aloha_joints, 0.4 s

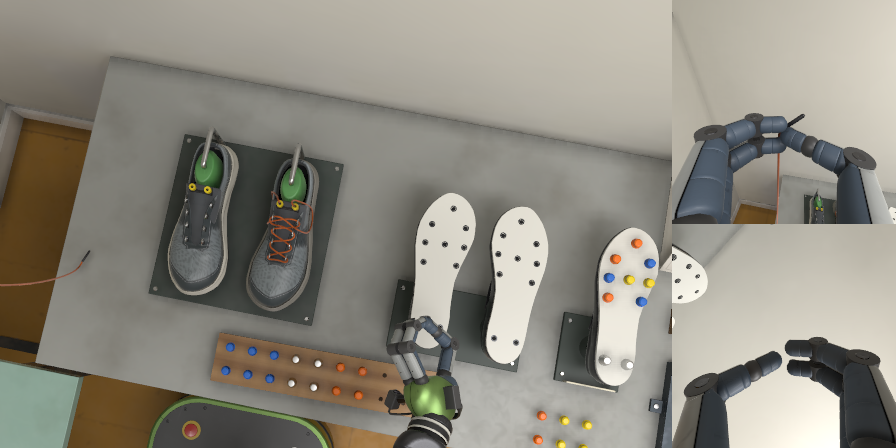R joints 27 -17 138 12 -60 -69, 521 -309 347, 95 31 -6, -19 72 67, 3, tips 0 -11 130, 12 10 131, -12 10 131. L joints 45 87 133 85 -104 133, 442 314 906, 98 14 -13, 13 -99 -6, 0, tips 0 5 129, 12 -6 131, -12 -4 130. Torso joints 674. Base. Camera 489 -206 1452, 13 4 -99, 19 -98 -1
[0.787, 1.521, 2.325, 1.492, -1.819, 2.320, 0.00, 0.000, 0.005, 0.129, 0.012, -0.006, 0.131, -0.012, -0.004, 0.130, 0.466, -0.302, 2.405, 0.210, -1.044, -1.208, 0.03, 0.000, -0.011, 0.130, 0.012, 0.010, 0.131, -0.012, 0.010, 0.131, 0.674, 0.000, 0.000, 0.000]

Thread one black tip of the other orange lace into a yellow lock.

[0.989, 1.620, 2.412, 1.694, -1.710, 2.386, 0.00, 0.000, 0.002, 0.127, 0.012, -0.003, 0.129, -0.012, -0.003, 0.129, 0.465, -0.300, 2.404, 0.208, -1.045, -1.206, 0.02, 0.000, -0.011, 0.130, 0.012, 0.009, 0.131, -0.012, 0.010, 0.131, 0.674, 0.000, 0.000, 0.000]
